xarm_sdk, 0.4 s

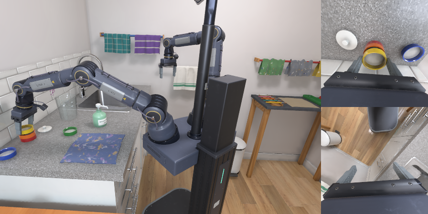R 428 -169 1155, 0 0 -100, 0 100 0, 110. L 476 712 977, 16 19 -97, -78 63 -1, 70. Base. Camera -564 657 1451, 73 -56 -39, -60 -80 3
right.set_servo_cartesian([428.4, -169.2, 1154.6, -179.9, -0.1, 180.0])
right.set_gripper_position(850)
left.set_servo_cartesian([475.9, 711.8, 977.2, -179.7, 14.7, -129.1])
left.set_gripper_position(538)
base.move(0.0, 0.0, 0.0)

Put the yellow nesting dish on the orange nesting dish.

right.set_servo_cartesian([428.4, -169.0, 1154.6, -179.9, -0.1, 180.0])
left.set_servo_cartesian([476.1, 708.8, 971.8, -179.7, 14.7, -129.1])
left.set_gripper_position(509)
base.move(0.0, 0.1, 0.0)
